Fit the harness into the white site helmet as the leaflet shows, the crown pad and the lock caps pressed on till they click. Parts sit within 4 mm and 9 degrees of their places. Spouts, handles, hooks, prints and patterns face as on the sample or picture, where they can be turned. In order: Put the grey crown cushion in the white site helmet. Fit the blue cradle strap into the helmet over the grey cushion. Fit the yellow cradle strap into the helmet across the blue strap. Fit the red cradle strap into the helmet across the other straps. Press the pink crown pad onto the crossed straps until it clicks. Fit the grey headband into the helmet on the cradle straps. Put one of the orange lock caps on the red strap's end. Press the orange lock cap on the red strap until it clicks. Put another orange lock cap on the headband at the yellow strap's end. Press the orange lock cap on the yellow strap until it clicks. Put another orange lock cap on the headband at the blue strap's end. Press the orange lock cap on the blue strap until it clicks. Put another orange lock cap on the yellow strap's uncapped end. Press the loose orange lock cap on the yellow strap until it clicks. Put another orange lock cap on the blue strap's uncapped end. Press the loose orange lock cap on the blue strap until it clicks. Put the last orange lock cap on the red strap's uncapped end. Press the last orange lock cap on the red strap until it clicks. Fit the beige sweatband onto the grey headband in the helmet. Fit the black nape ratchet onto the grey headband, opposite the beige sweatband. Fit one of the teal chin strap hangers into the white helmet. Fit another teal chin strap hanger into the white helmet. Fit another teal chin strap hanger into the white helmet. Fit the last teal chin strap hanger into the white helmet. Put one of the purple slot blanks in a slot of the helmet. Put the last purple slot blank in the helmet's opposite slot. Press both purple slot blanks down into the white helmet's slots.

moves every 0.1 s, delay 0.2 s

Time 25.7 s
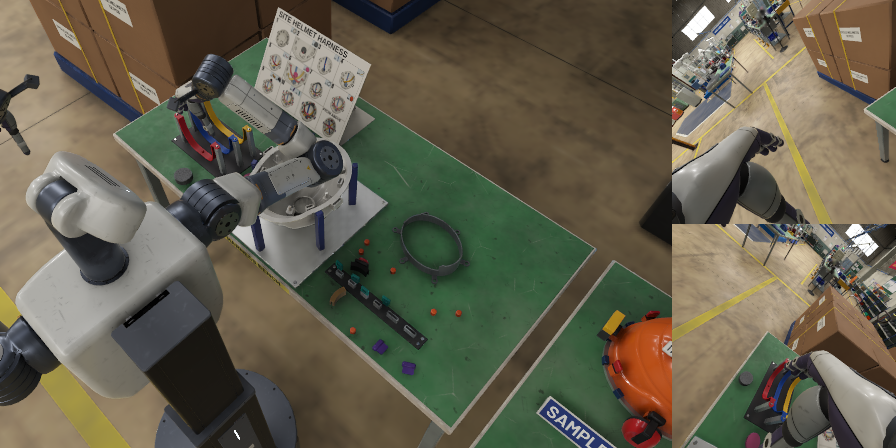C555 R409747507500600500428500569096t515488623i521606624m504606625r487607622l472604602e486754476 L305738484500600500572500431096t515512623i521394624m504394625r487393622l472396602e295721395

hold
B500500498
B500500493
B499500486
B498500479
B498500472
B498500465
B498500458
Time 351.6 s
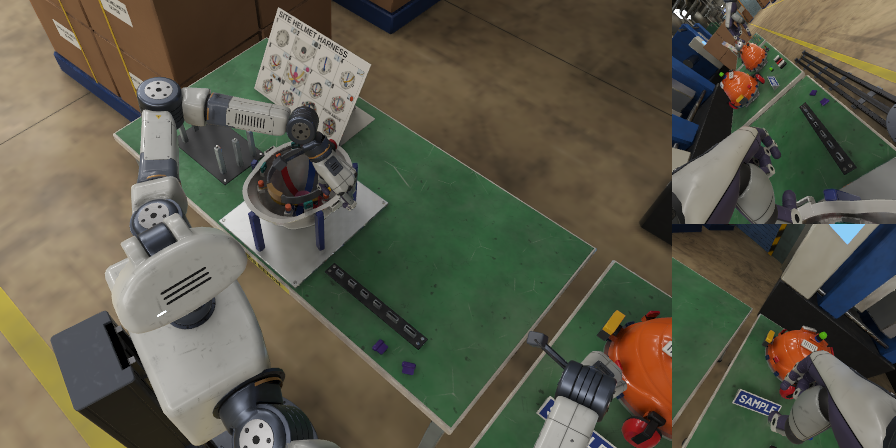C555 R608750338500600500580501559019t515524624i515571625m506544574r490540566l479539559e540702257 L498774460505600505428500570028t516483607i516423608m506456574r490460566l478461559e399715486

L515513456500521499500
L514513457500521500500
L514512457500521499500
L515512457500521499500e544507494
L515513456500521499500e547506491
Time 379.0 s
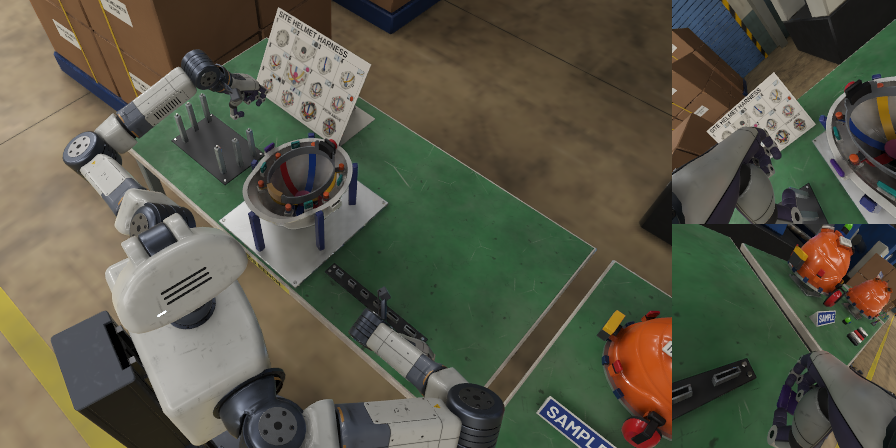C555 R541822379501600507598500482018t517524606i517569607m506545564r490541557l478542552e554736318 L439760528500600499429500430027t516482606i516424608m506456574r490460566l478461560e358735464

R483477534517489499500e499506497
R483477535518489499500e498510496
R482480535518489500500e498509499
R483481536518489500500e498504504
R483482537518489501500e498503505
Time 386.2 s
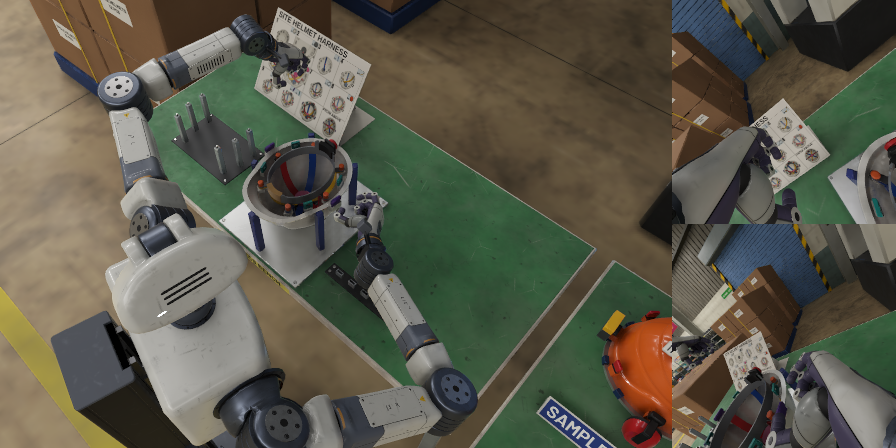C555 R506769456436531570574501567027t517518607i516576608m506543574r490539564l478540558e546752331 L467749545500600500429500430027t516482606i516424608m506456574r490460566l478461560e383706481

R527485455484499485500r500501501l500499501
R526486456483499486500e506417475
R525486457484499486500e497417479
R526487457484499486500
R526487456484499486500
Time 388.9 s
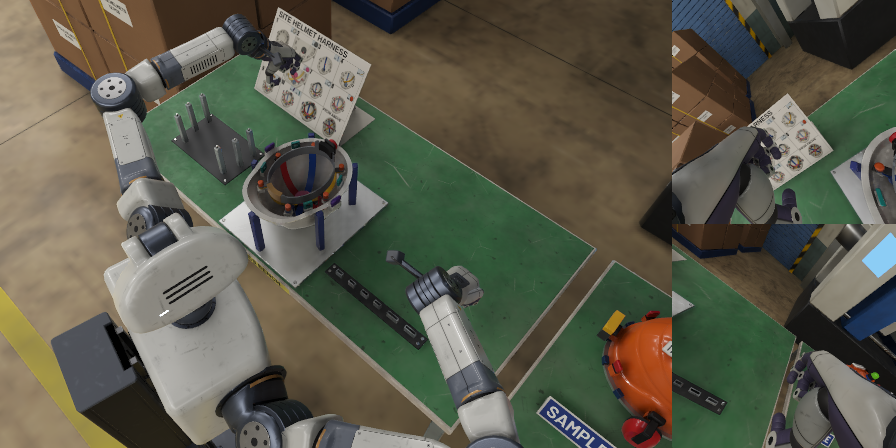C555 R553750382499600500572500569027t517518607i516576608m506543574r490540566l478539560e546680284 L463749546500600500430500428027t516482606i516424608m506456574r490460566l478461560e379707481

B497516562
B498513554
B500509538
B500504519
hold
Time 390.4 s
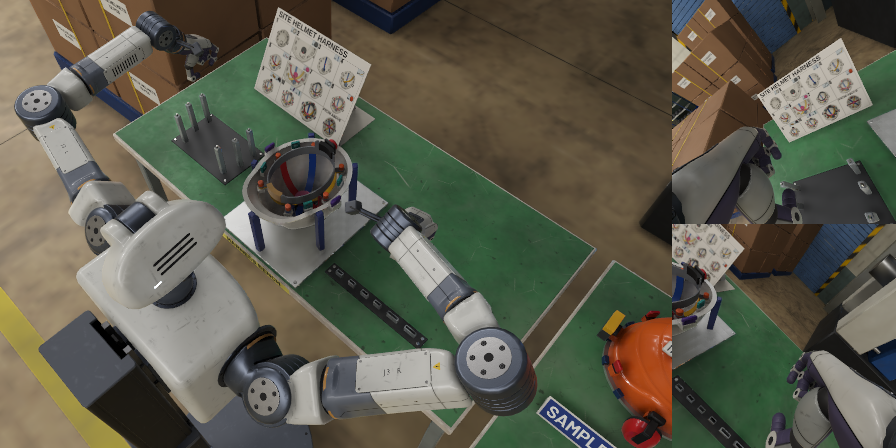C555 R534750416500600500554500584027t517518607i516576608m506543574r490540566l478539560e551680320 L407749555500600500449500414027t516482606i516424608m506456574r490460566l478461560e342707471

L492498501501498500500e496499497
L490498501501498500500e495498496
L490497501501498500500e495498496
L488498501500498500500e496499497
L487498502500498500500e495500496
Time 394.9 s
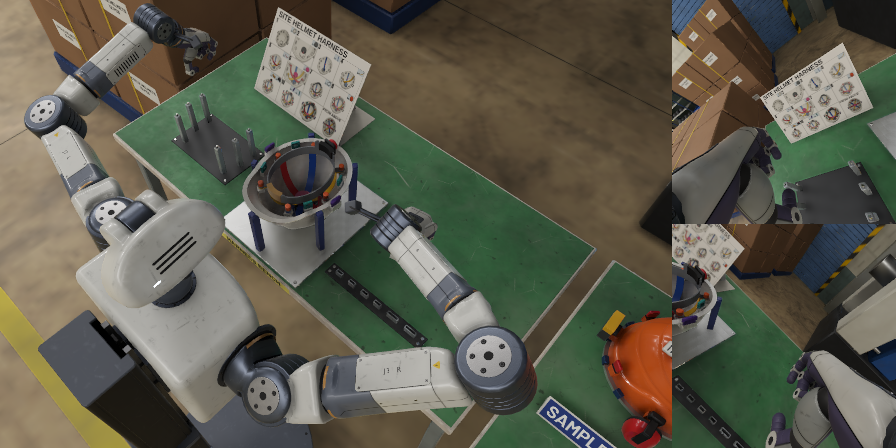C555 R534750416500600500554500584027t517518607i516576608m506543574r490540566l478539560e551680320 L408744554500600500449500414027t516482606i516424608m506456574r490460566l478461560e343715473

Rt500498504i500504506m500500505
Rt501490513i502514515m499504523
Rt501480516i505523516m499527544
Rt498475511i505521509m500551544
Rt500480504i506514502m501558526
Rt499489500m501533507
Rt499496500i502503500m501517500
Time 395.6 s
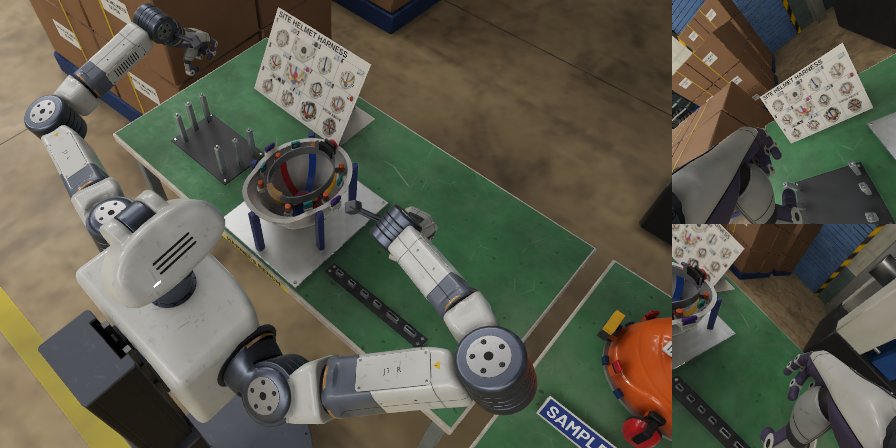C555 R534750416500600500554500584069t517499623i520599625m505567618r490540566l478539560e551680320 L408744554500600500449500414027t516482606i516424608m506456574r490460566l478461560e343715473

Rt499499500
Rt499500500
Lt500502505i500497506m500500506
Lt502510513i501487514m499494525
Lt500520517i503477516m499469545
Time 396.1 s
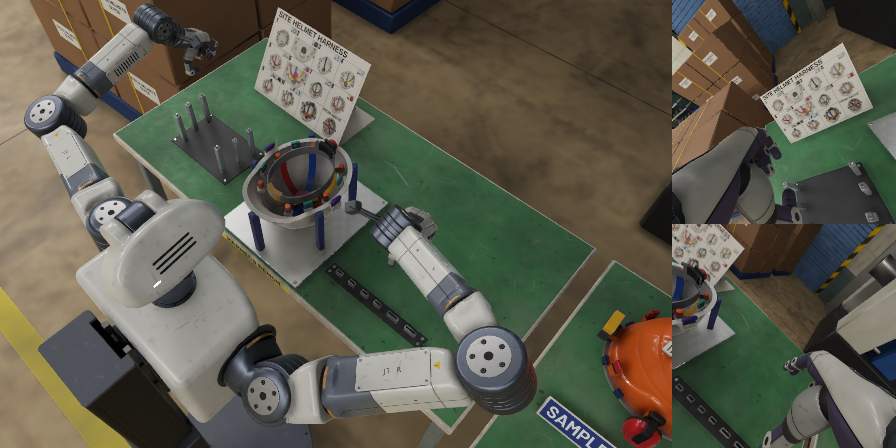C555 R534750416500600500554500584096t516488623i523604625m506606626r490540566l478539560e551680320 L408744554500600500449500414027t516482606i516424608m506456574r490460566l478461560e343715473

Lt497526511i504479509m501443542
Lt498520504i504486502m502444525
Lm500472506
Lt500504499i503497500m500487500
hold
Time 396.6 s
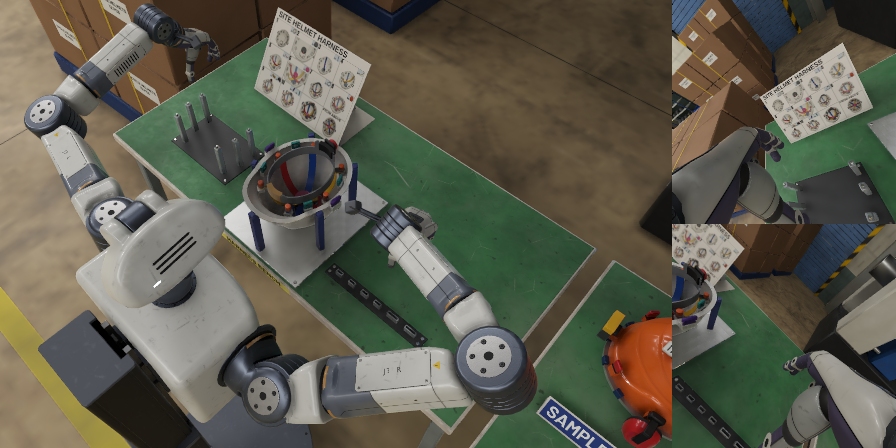C555 R534750416500600500554500584096t515488623i523604625m507606626r490540566l478539560e551680320 L408744554500600500449500414083t515505624i520399625m506416624r490460566l478461560e343715473

Li502500500
hold
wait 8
R496502506500496500500t500502501i500498501m500498500 L504502497500505500500t500496501i500502500m500502499
R492505513500491500500t500505501i500495500m500496499 L508505493500510500500t500490502i500505501m500505500
R487508521500486500500t500504501 L512508490500515500500i500504500
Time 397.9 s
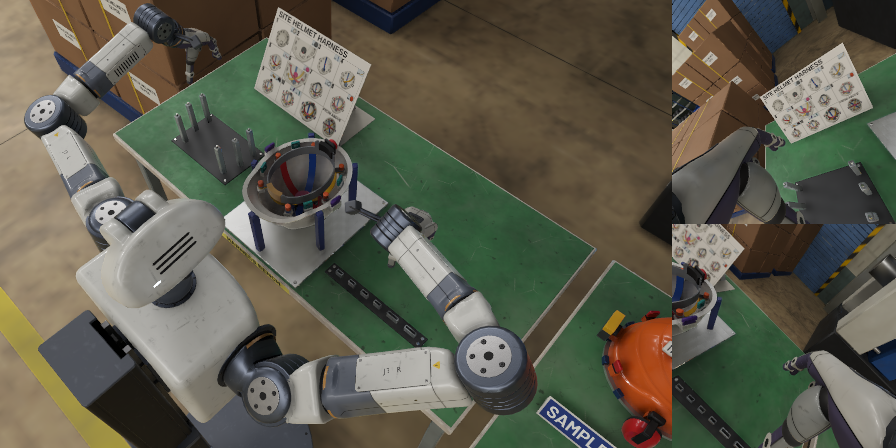C555 R534750416500600500554500584096t515488623i523604625m507606626r490540566l478539560e551680320 L408744554500600500449500414096t515512623i524396625m506394626r490460566l478461560e343715473

R484510526500482500500t500507501i500496500m500495500 L515510488500518500500t500493501i500500499m500505500
R481511528500480500500t500506500i501495500m500494500 L517511486500521499500t500496500i501497498m500505500
R481512529500480500500i501494500m500494500 L517512484500522499500t500497500i501496498m500505500
R481512528500480500500t500504500i500495500m500495500e500506528 L516511485500521500500t500497500i501491498m500505500
R482511528501480500500t500505500i500495500m500495500e498505528 L517511486500521500500t500496500m500505500e505500503
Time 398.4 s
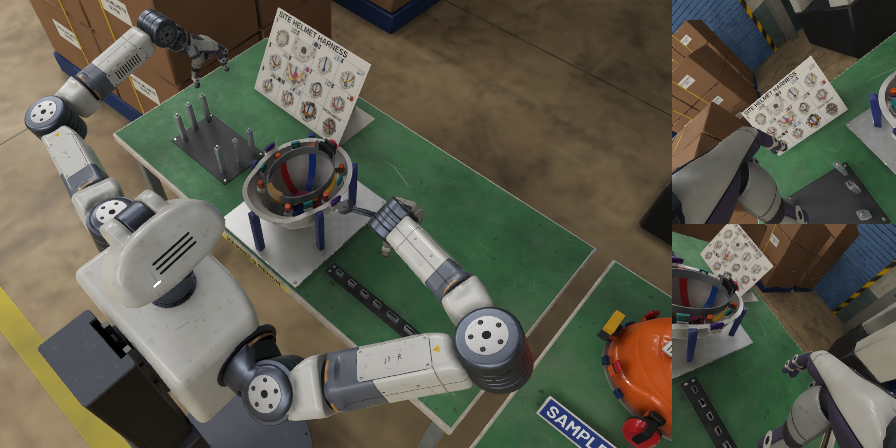C555 R529753424500600500536500593090t515495625i523598625m506600625r490540566l478539560e552681329 L413747550500600500433500426085t515502625i523405627m506400625r490460566l478461560e343716473

R481510529501480500500t500505500i500495500m500495500 L517511485500521500500i500492498m500505500
R481511529500480500500t500505500i500495500m500495500 L517510485500521499500t500497500m500505500
R481511529500480500500t499505500i500495500m500495500 L517511485500521500500t500497500m500505500
R482511529500480501500t499505500i500495500m500495500 L517512486499521500500t500497500m500505500
R482511529501480501500t500505500i500495500m500495500 L517511486499521500500t500497500m500505500
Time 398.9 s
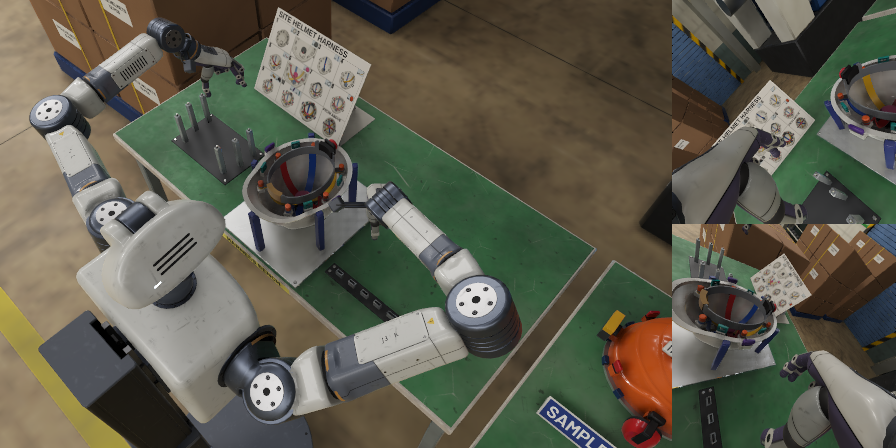C555 R518759440500600500499500600071t516503624i524588625m506591625r490540566l478539560e551684344 L422753542500600501409500458079t515497625i524397625m506408625r490460566l478461560e345716474

R482512528501480500500t500504500i500495500m500495500 L517511485500521500500t500497500m500505500
R482512528501480500500t500504500i500495500m500495500e495522531 L517511485500521500500t500497500m500505500
R481511529500480500500t500504500i500495500m500495500 L517511485500521500500t500497500m500505500
R481511529500480500500t500504500i500495500m500495500 L516511486499520500500t500497500m500505500
R481511528500480500500t500504500i500495500m500495500 L517511485500521500500m500505500
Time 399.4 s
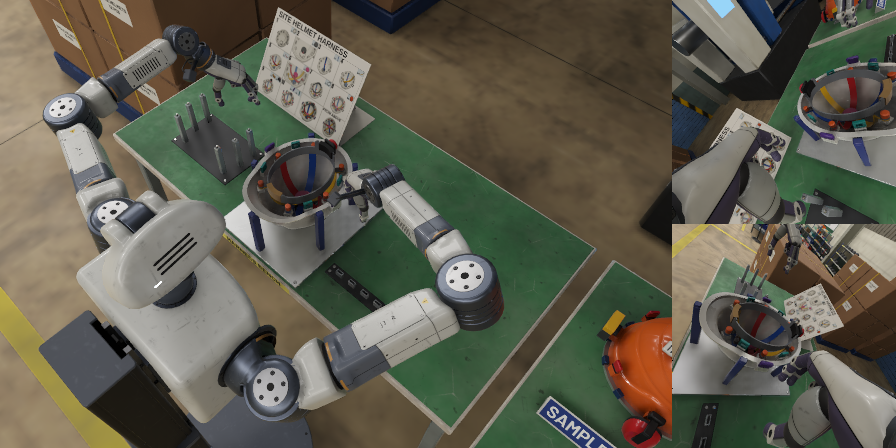C555 R509764453500600500466500594057t515510624i524580625m506583625r490540566l478539560e550694358 L430759535500600500400500493071t515492625i524396625m506416625r490460566l478461560e351718477

R482511528501480500500t500504500i500495500m500495500 L517511485500521500500t500497500m500505500
R484510526501481500500t500504500i500495500m500495500 L517511485500521500500m500505500
R487509521501485500500t500504500i500495500m500495500 L516511485499521500500t500497500m500505500
R490506515500489499500t500504500i500495500m500495500 L517511485499521500500m500505500e521503507
R495503508t500504500i500495500m500495500 L517512485500521500500t500497500m500505500e523502508
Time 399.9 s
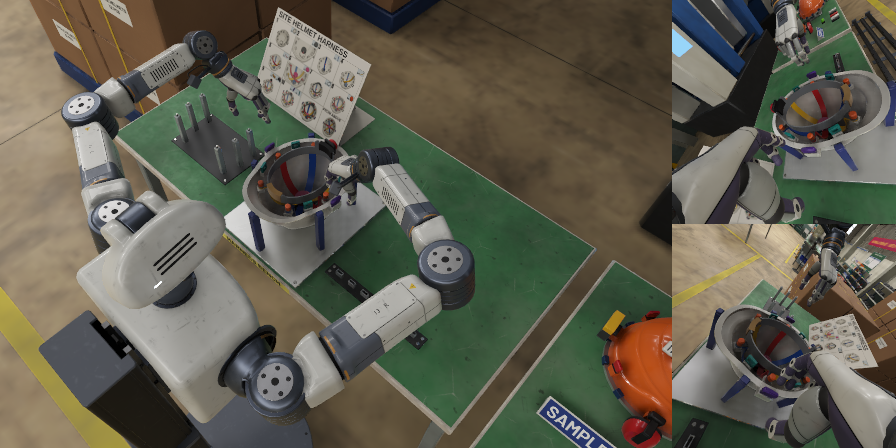C555 R500769467500600500438500578043t515516624i524573625m506575625r490540566l478539560e544708374 L439764529500600500404500527064t515489625i524396625m506424625r490460566l478461560e359721481

R498501503501498500500t500505500i500495500m500495500 L517511485500521500500m500505500
Rt500505500i500495500m500495500 L517511485500520500500t500497500m500505500
Rt500505500i500495500m500495500 L516510486500519500500t500497500m500505500
Rt500505500i500495500m500495500 L513508489500516500500m500505500
Rt500505500i500495500m500495500 L509506492500512500500t499497500m500505500
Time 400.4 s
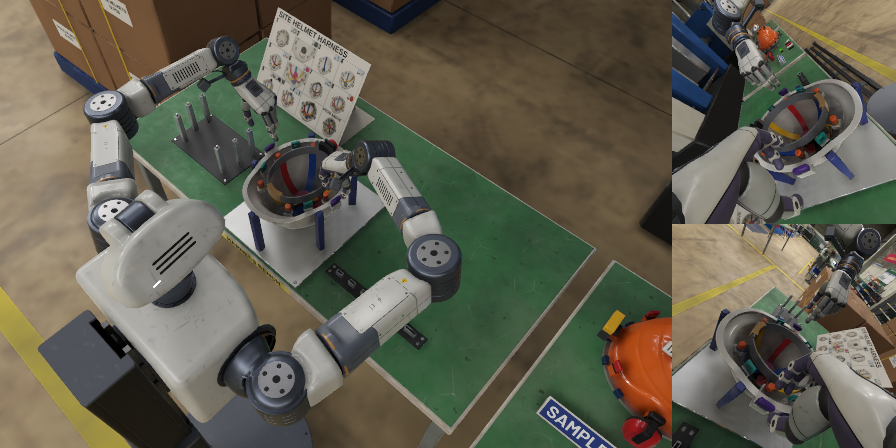C555 R497771471500600500430500572029t515522624i524565625m506568625r490540566l478539560e541712379 L447770521500600500419500559056t515485625i524396625m506432625r490460566l478461560e370723485

Rt500505500i500495500m500495500 Lt499497500m500505500
Rt500505500i500495500m500495500 L502501498500502500500t500497500m500505500
Rt500505500m500495500 Lt500497500m500505500
Rt500505500m500496500 L500500500t500496500m500505500
Rt500505500
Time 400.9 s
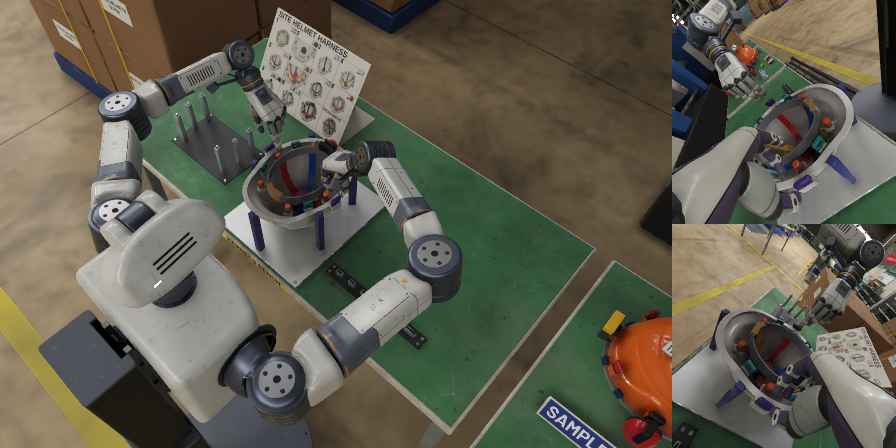C555 R497771471500600500430500572014t515530625i524557626m506560625r490540566l478539560e541712379 L451772518500600500430500572048t515481625i524396625m506440626r490460566l478461560e376724486

Rt500505500 Lt500496500
Rt500506498i499497499m500497499r500500499 Lt500496500
Rt500502500i500499500m500499500r500499500 Lt500496500
Ri500501500r500500501 Lt500495500
Rm500501501r500500501 Lt500496500
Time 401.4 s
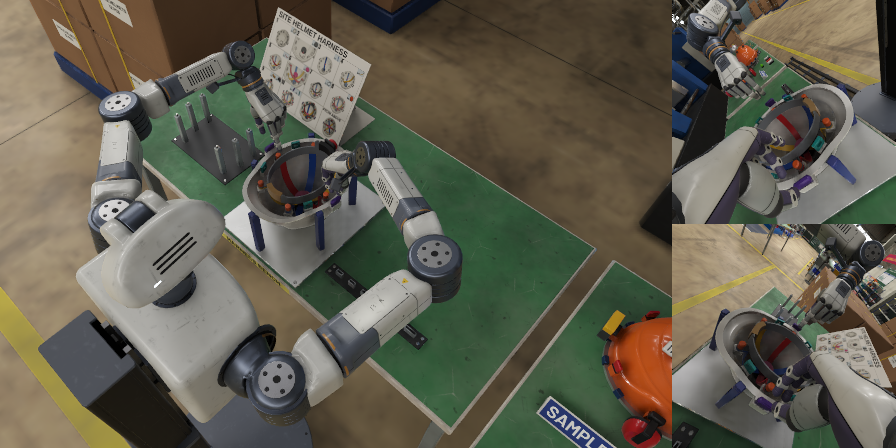C555 R497771471500600500430500572003t515537624i524555625m506555625r490540566l478539560e541712378 L451772518500600500430500572040t515476625i524396625m506444626r490460566l478461560e376724486

Ri500501500 Lt500495500
Lt500496500
Lt500496500
Lt500496500
Lt500496500
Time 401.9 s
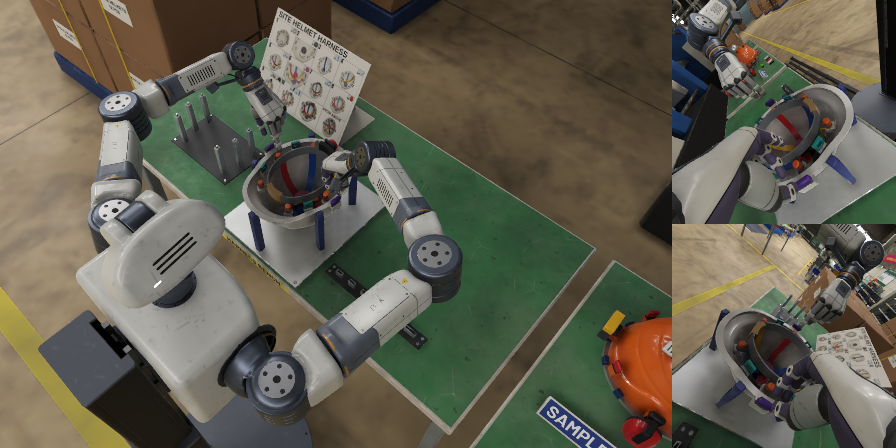C555 R497771471500600500430500572003t515538625i524556625m506555626r490540566l478539560e541712378 L451772518500600500430500572034t515469625i524396625m506445626r490460566l478461560e376724486

Lt500496500
Lt500498499i500502501m500501499
Lt501488495i500509502m500506497r500500498l501500498
Lt500498500i500505501m501500500r500500501l501500500
Li500501499m500498501r500500501
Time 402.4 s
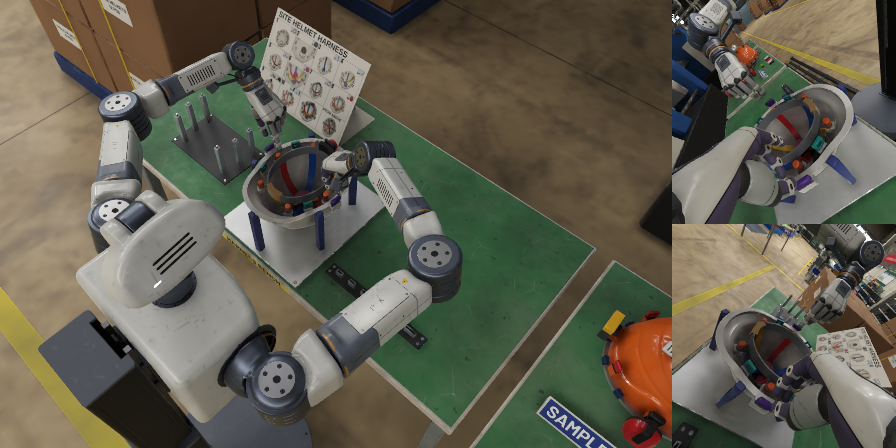C555 R497771471500600500430500572003t515538625i524555625m506555626r490540566l478539560e541712378 L451772518500600500430500572029t515464625i524396625m506445626r490460566l478461560e376724486

Lt499504502i500495498r500500501
Li500495498
Li500495498
Li501494498
Lt501487495i500498500m500506497r500500498l500500499
Lt503475489i500506501m499512494r500500497l500500497
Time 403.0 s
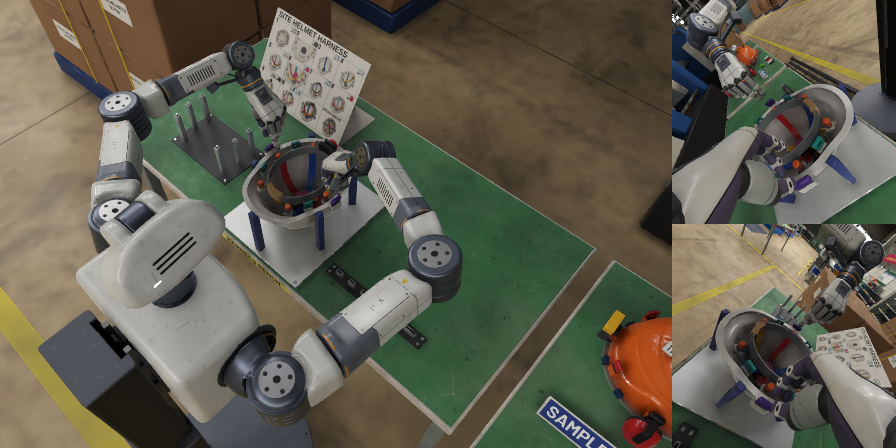C555 R497771471500600500430500572003t515538625i524555625m506555626r490540566l478539560e541712378 L451772518500600500430500572022t515462624i523405627m506444625r490460566l479461560e376724486

Lt504470484i499512502m499515492r500500497
Lt502481489i499509501m499511494r500500497l501500497
Lt497520508i501492497m501491504r500500503l500500502
hold
Li501491497
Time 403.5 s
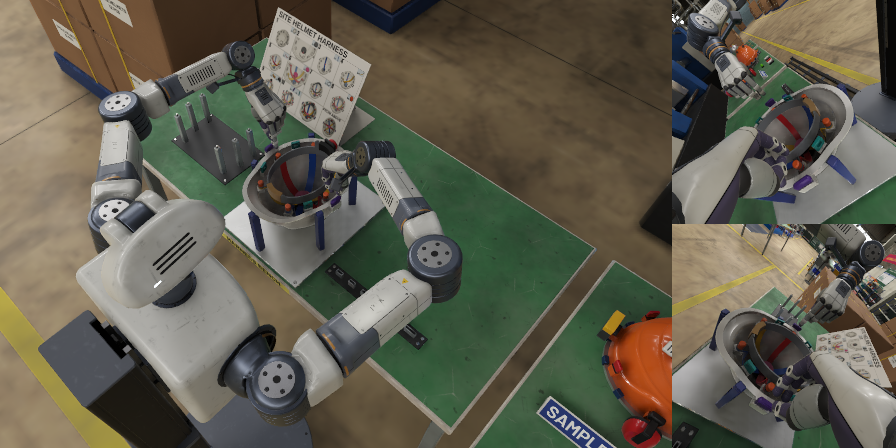C555 R497771471500600500430500572003t515538625i524555625m506555626r490540566l478539560e541712378 L451772518500600500430500572000t519435612i523414629m505458619r490460563l479461557e376724486

Li500500499
Li500504500
Li500505500
Li500505500
Li500504500
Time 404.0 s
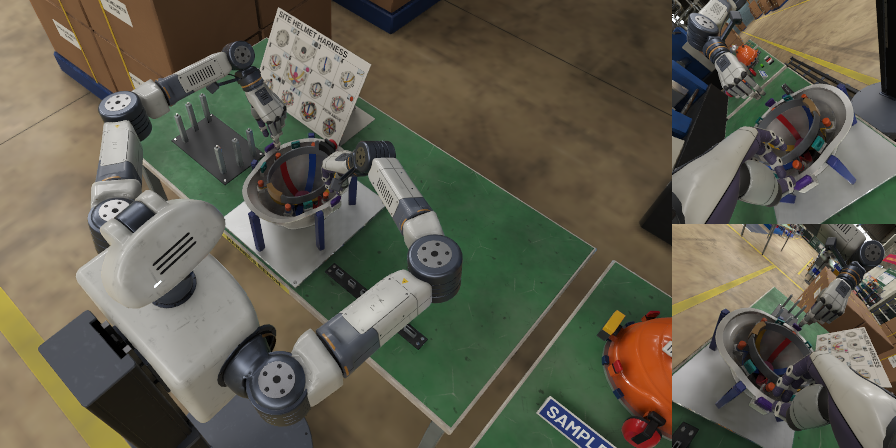C555 R497771471500600500430500572003t515538625i524555625m506555626r490540566l478539560e541712378 L451772518500600500430500572021t515461624i524406626m506445625r490460566l479461559e376724486

Li500505500
Li500505500
Li500505500
Li500505500
Li500505500
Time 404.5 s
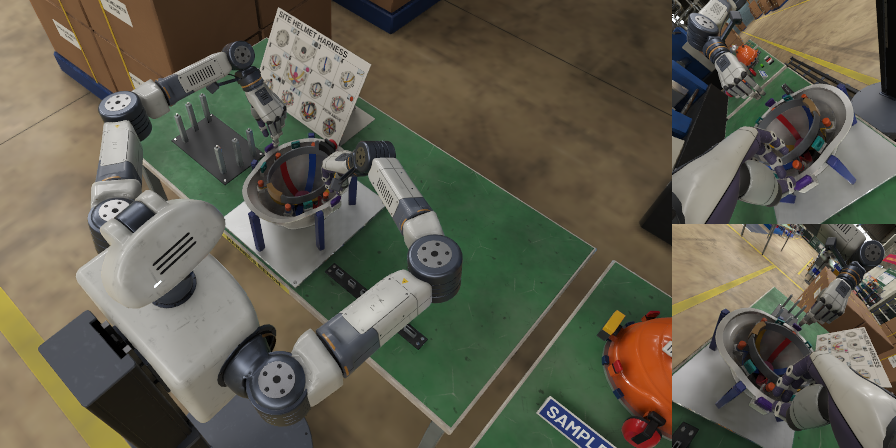C555 R497771471500600500430500572003t515538625i524555625m506555626r490540566l478539560e541712378 L451772518500600500430500572017t515462624i524414625m506445625r490460566l479461559e376724486

Lt500502500i500505500
Li500505500
Li500505500
Lt500502500i500505500
Li500505500
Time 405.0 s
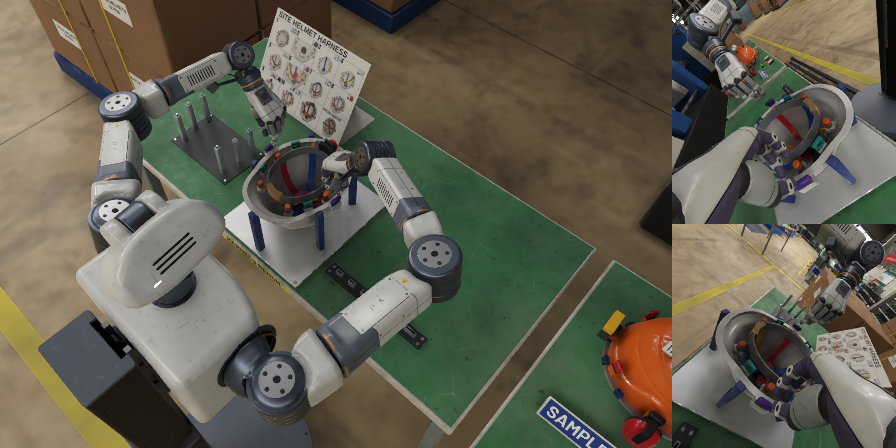C555 R497771471500600500430500572003t515538625i524555625m506555626r490540566l478539560e541712378 L451772518500600500430500572015t515463624i524422625m506445625r490460566l479461559e376724486

Li500505500
Lt500501500i500505500
Lt500501500i500505500
Li500505500
Lt500501500i500505500
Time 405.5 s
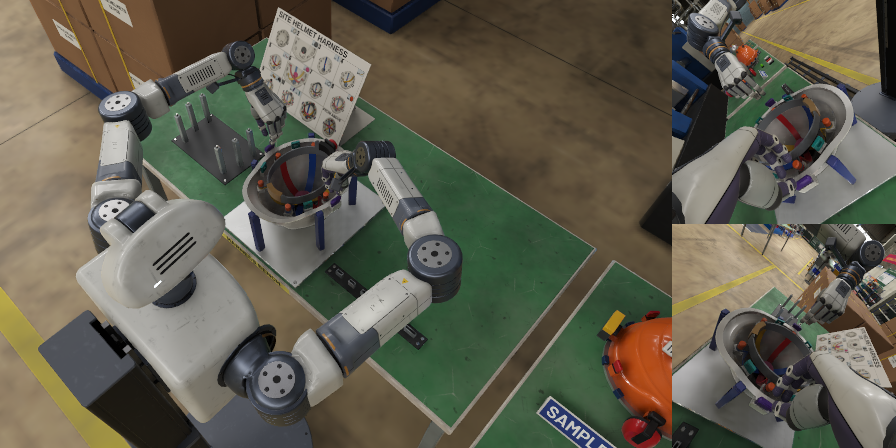C555 R497771471500600500430500572003t515538625i524555625m506555626r490540566l478539560e541712378 L451772518500600500430500572013t515465624i523429625m506445625r490460566l479461559e376724486

Li500505500
Li500505500
Lt500501500i500505500
Li500506500
Li500506500
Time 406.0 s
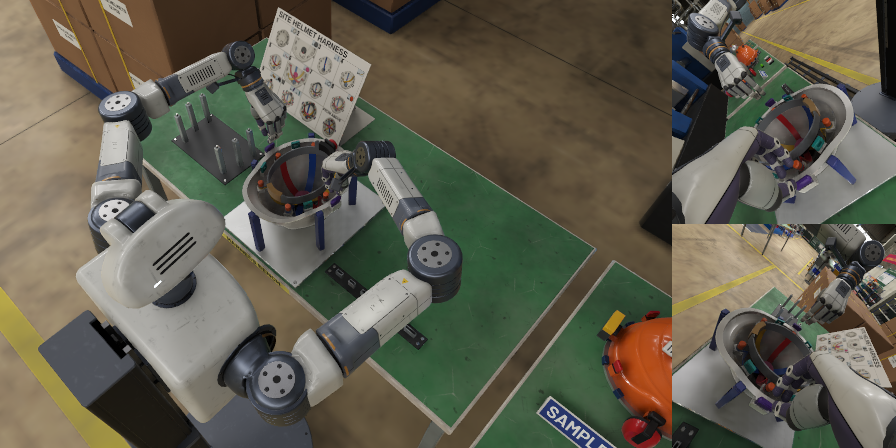C555 R497771471500600500430500572003t515538625i524555625m506555626r490540566l478539560e541712378 L451772518500600500430500572010t515466624i524436626m506445625r490460566l479461559e376724486

Lt500499500i500501500
Lt502485495i499506497m500507497r500500498l500500499
Lt500496500i500502499m500500501r499500500l500501500
Lt501494498i499505499m500502499r500500499
Lt501487495i499508498m499506497r500499498l500500498
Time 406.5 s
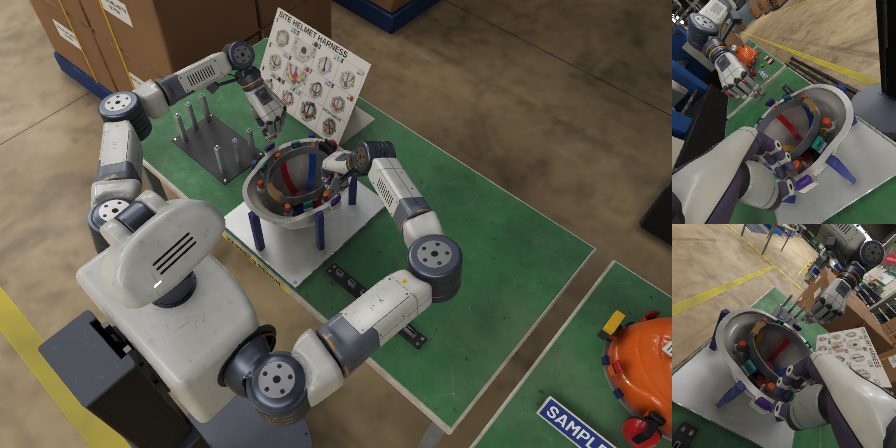C555 R497771471500600500430500572003t515538625i524555625m506555626r490540566l478539560e541712378 L451772518500600500430500572004t515463623i523443625m506446624r490460566l479461559e376724486

Lt500501501i500499501m500500499r500499500l501500500
Lt500497500i500500499m500501500r500499498l501499498
Lt499507502i500498501m501496502r500500502l500500502
Lt499504502i501498501m500496502
Lm500497501
hold
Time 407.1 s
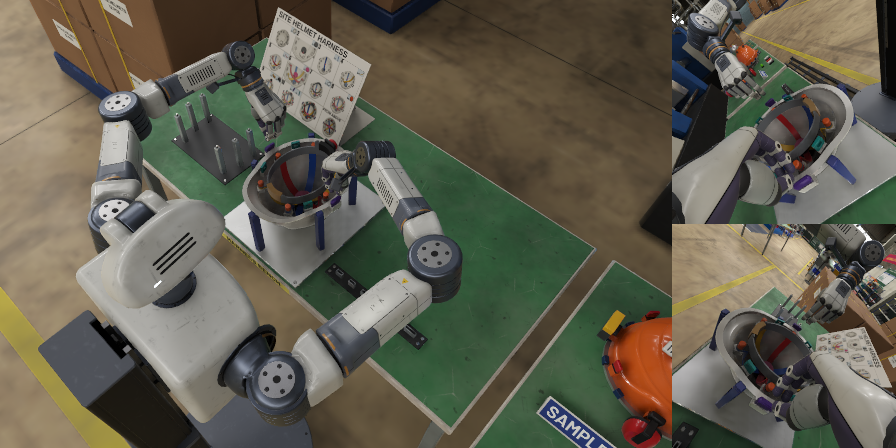C555 R497771471500600500430500572003t515538625i524555625m506555626r490540566l478539560e541712378 L451772518500600500430500572000t516458623i523446624m506448624r490459564l479461558e376724486

hold
R499504500499500500500 L500505500
R497510500 L499511499
R497515500 L499516500
R499516500e499504501 L500516500
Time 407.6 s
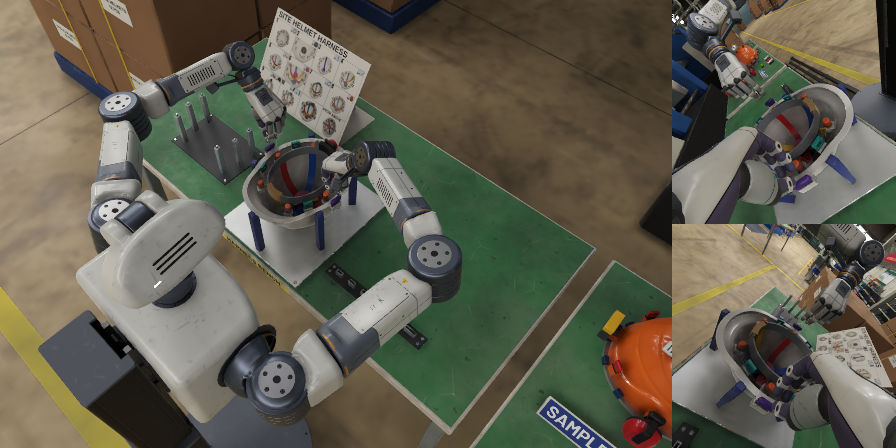C555 R497772471500600500430500572003t515538625i524555625m506555626r490540566l478539560e541712379 L451773518500600500430500572002t515462625i524444625m506445625r490459566l478461560e376724486

R500514500e499505502 L501514500
R500510500e499505502 L500510500
R500507500e499503502 L499507500
R500506500e499501502 L499506500
R500504500e500503501 L500505500
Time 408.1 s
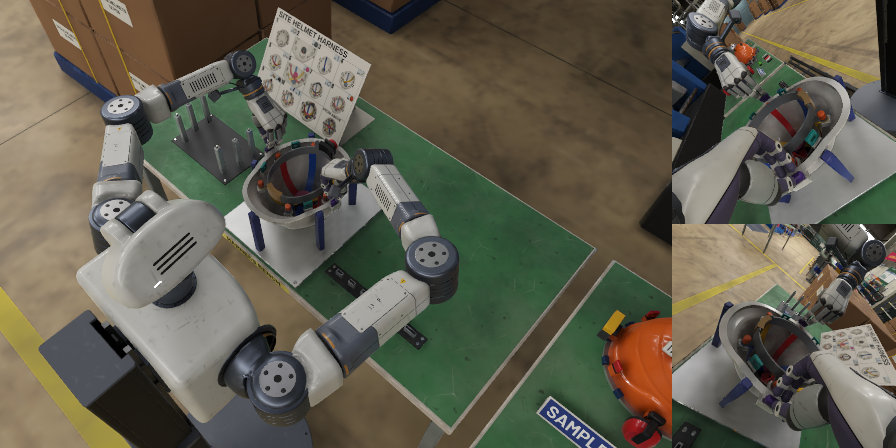C555 R497778471500600499430500572003t515538625i524555625m506555626r490540566l478539560e540715379 L451780518500600500430500572002t515462625i524444625m506445625r490459566l478461560e376727486

R500506500e500505500 L500505501
R501507500t500501500m500501500 L500506501
R501508500 L500507502
Lt501500500
Rm500502501 Li499500500
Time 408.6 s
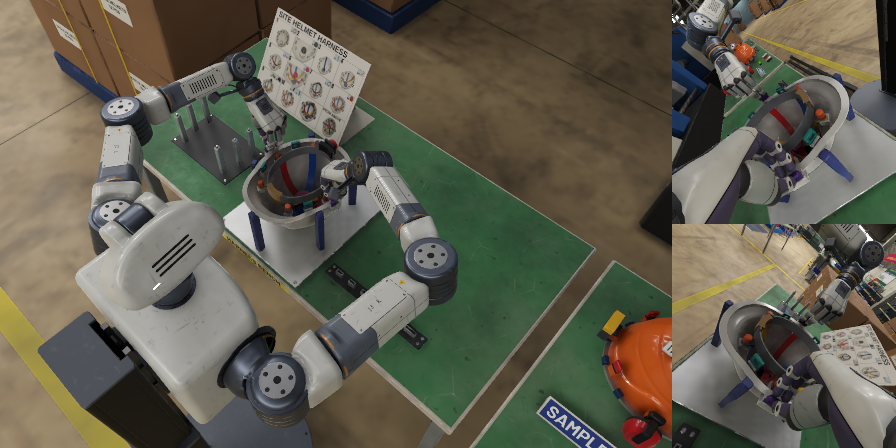C555 R496779471500600500430500572003t515537625i523555625m506555625r490540566l478539560e540716380 L451781518500600500430500572002t514462625i524444625m506445625r490459566l478461560e376728486

R501507500499499500500 L500507501m501499501
Rt500501499i501501500
Rm501501501
Ri500501501 Lt501500499m500499501
R501507500t500505499i499499500m500499500r500500499 L500507502t501495498i500503499m499502499r500500499l501500499
R501510500t501508498i499497499m499497499r500500497l501500498 L500508502t501492498i500504499m499503499r500500497l501500498
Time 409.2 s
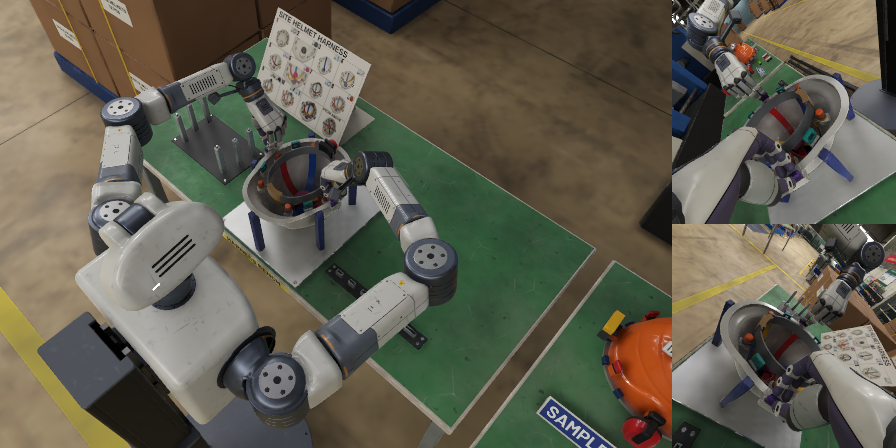C555 R496780471500600500430500571003t515538624i524556625m506556625r490540566l478539560e540716380 L451781518501600500430500572003t515462625i523444626m507445625r490459566l478461560e376728486

R501513500 L499510502l501500497
R502516500r500500497l501500497 L499513502m500503499r500500497
R502518500r500500497 L500515503r500500497l500500498
R503518500 L500516503500500501500
R503518500r500501498l500501498 L499518503e501503500
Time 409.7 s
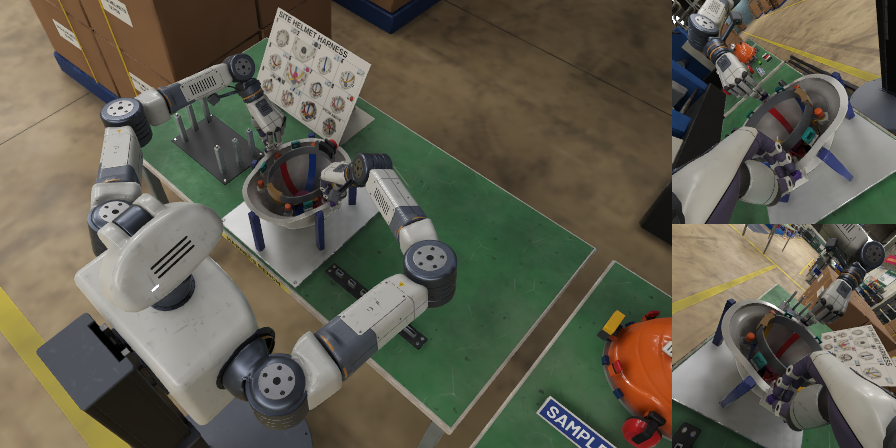C555 R496781470500600501430499571002t515539624i524555625m506555625r490540564l479539557e540717380 L450781518501600500430501572001t515461624i524445626m506445625r490460563l479461557e376728486

R503521500 L499521503r500499499l500499499e501503500
R503522500 L499522503
R503522500
hold
hold
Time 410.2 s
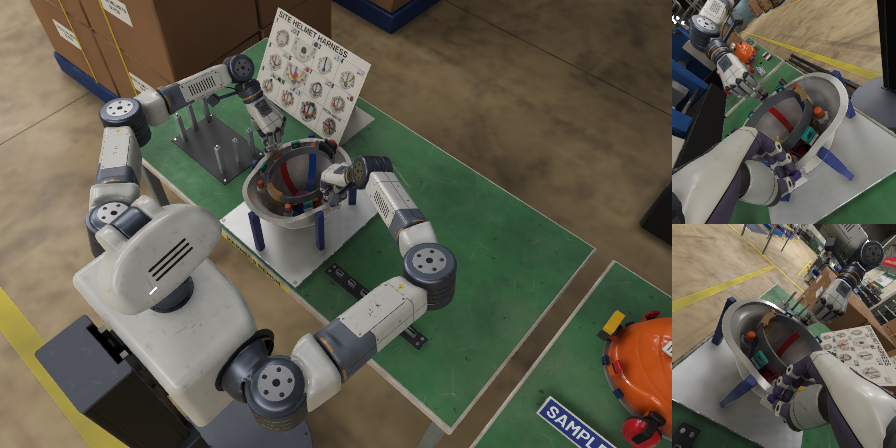C555 R496782470500600502430498571003t515539624i524556625m506556625r490541561l479540555e540719380 L450782518502600501430500571001t514461624i524444626m506445625r490459561l479460555e376728486

R502515501t500504499i500498500m500499500 L500514503t501496499i500502499m500501500
R502508501t500501500i500499500m500499500 L500508502t500499500i500501500m500501500
R502503502t500498500i500502500m500502500 L501503502t500502500i500498500m500498500
R501499501t500496500i500505500m500504500 L501499501t500505500i500496500m500496500
R501497501t500495500i500505500m500505500 L501496500t500507500i500493500m500493500r500500501l500500501
R501494501 L501494500t500508500i500494500r500501503l500501502
Rt500497500r500500502l500500501e500493501 Lt500504500i500497500l501501503
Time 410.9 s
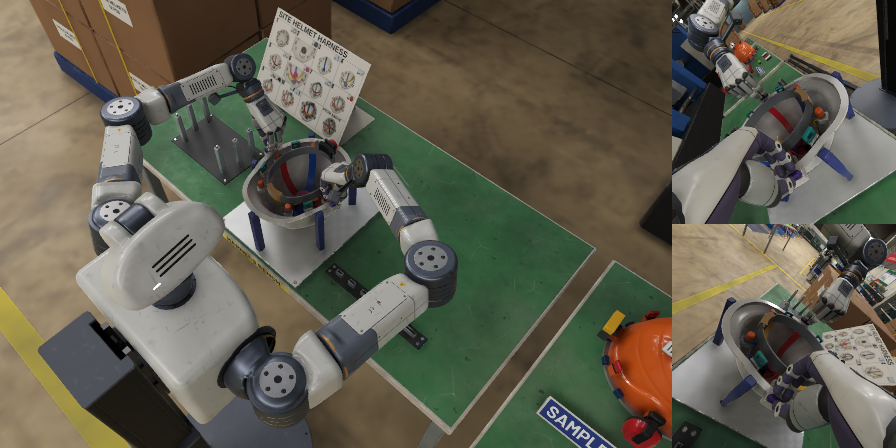C555 R496781471500600500430500571006t515537624i524558625m506558624r490541561l479540555e540718380 L451781518500600500430500572005t515463624i524443626m506443625r490459561l479460555e376728486

Rt500498500l500500502 Lt500501500r500501503
R499500500m500501501r500500503 L500500500l500500502
Rl500500502 Lr500500502
Rr500500502l500500502 Ll500500501
Rr500500502
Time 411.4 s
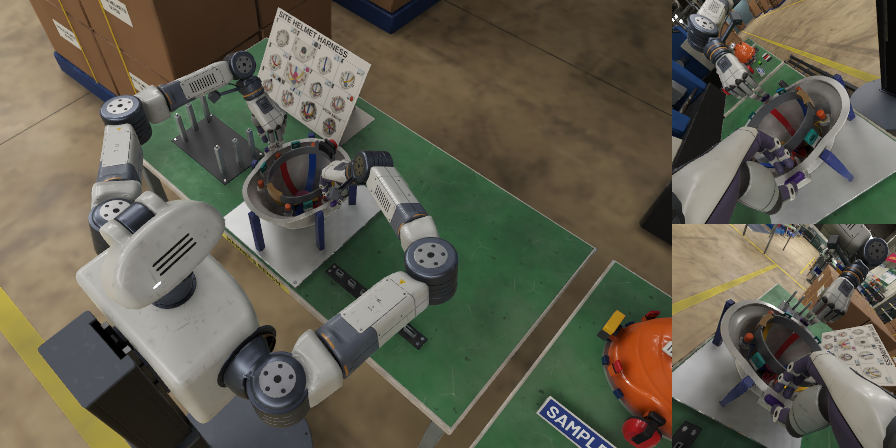C555 R497780471500600500430500571015t515532624i524562625m506561625r490541563l478540556e540716380 L451780518500600500430500572017t515469624i524437626m506438625r490460564l479461558e376727486

L500500499
Rl500499501
L500501499
hold
Rr500500501l501500501
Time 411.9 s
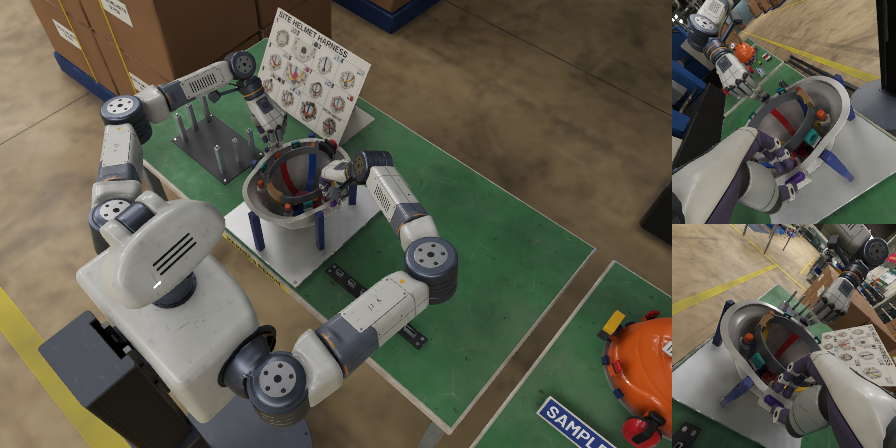C555 R497780471500600500430500571015t515532624i524562625m506562626r490541565l478539559e540716380 L451780518500600500430500572016t515469624i524437626m506438625r490460566l479461559e376727486

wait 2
R501491499t500488500i500512500m500512500 L498490501500499500500t500512500i500488500m500488500
R503482496500501500500t500485500i500515500m500515500 L495480503500498500500t500514500i500486500m500486500
R511474489500502500500 L484472509500497500500
R520475479500503500500 L472472515500496500500
R530477470500503500500e521484466 L460474522500495500500e479486496
